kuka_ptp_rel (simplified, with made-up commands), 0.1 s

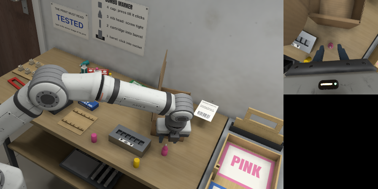R joints 69 41 65 18 73 88, 356 -596 82, 28 9 -96, 29 -96 0, 42. Torso joints 303. Base. Camera -329 -614 819, 77 15 -63, 26 -96 9

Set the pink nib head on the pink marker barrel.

PTP_REL {A1 -0.01, A2 0.00, A3 0.10, A4 0.01, A5 -0.10, A6 -0.03}
